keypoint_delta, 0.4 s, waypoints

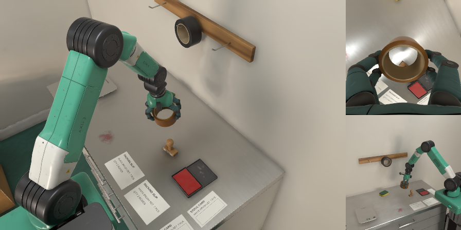R -72 851 810, 9 97 20, 100 -9 -4, 84, tips 19 -50 146, 18 50 147, -18 47 146, -18 -48 146. Camera 1002, -3 73 69, 100 5 0

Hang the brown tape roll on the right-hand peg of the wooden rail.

R499444461580467594538449545t499530495i500455490m500456489r500544490
